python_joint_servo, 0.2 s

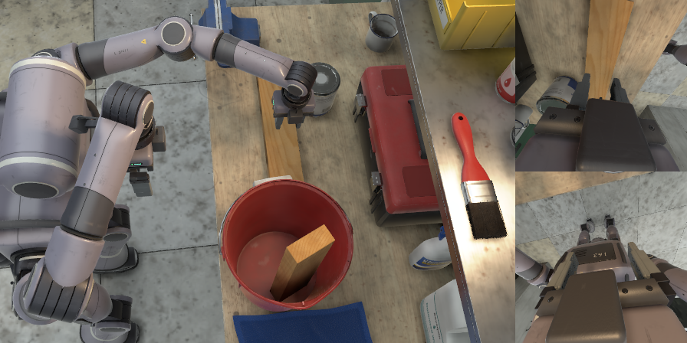R joints 161 15 -105 76 -24 111 -115, 270 -73 483, 0 0 -100, 0 -100 0, 94. L joints 104 10 -110 41 111 -91 -61, 597 170 162, -1 3 -100, -100 0 1, 40. Torso joints 417. Camera 368 -523 1449, 10 40 -91, 99 -10 7
right.servo_j([2.803, 0.258, -1.832, 1.332, -0.421, 1.936, -2.003])
right.gripper.move(0.094)
left.servo_j([1.822, 0.177, -1.911, 0.722, 1.932, -1.596, -1.067])
left.gripper.move(0.040)
torso.move(0.417)

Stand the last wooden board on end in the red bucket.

right.servo_j([2.803, 0.257, -1.831, 1.331, -0.421, 1.936, -2.002])
left.servo_j([1.759, 0.061, -1.956, 0.670, 1.859, -1.585, -1.007])
left.gripper.move(0.080)
